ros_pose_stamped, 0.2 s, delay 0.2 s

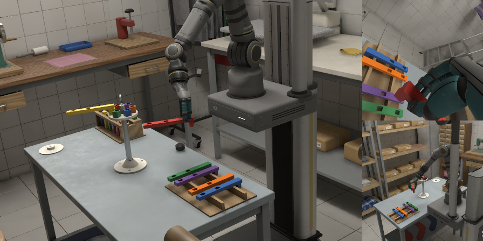R 415 130 217, 7 2 -100, 42 91 5, 15, tips 13 25 104, 18 53 105, 4 53 105. Base. Camera 1199 1418 775, -48 -81 -35, -84 54 -9
pose: {position: {x: 0.4150, y: 0.1303, z: 0.2169}, orientation: {x: 0.217, y: 0.975, z: 0.019, w: 0.034}}
gripper: {position: 0.0149}
thumb: {thumb_x: 0.0128, thumb_y: 0.0255, thumb_z: 0.1040}
index: {index_x: 0.0180, index_y: 0.0525, index_z: 0.1051}
middle: {middle_x: 0.0040, middle_y: 0.0533, middle_z: 0.1048}
base: {forward: 0.0000, left: 0.0000, turn_left: 0.000}

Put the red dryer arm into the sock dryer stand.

pose: {position: {x: 0.4523, y: 0.0450, z: 0.2916}, orientation: {x: 0.404, y: 0.914, z: 0.010, w: 0.042}}
gripper: {position: 0.0005}
thumb: {thumb_x: 0.0145, thumb_y: 0.0416, thumb_z: 0.0984}
index: {index_x: 0.0172, index_y: 0.0408, index_z: 0.1012}
middle: {middle_x: 0.0041, middle_y: 0.0475, middle_z: 0.1023}
base: {forward: 0.0002, left: -0.0002, turn_left: 0.000}
